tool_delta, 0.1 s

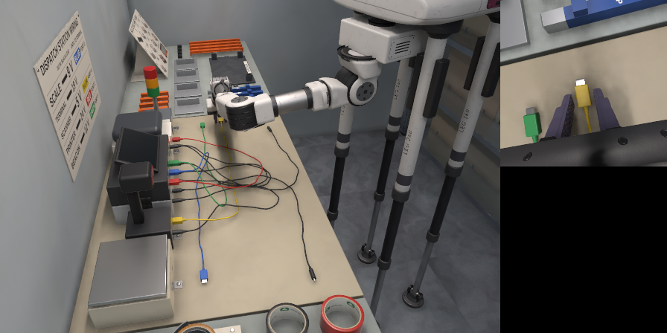R -144 814 1515, -7 90 44, 99 0 16, 29. Base. Camera 1649, -1 57 82, 100 2 0

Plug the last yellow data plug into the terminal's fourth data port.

R500500501500500500471 B500500500
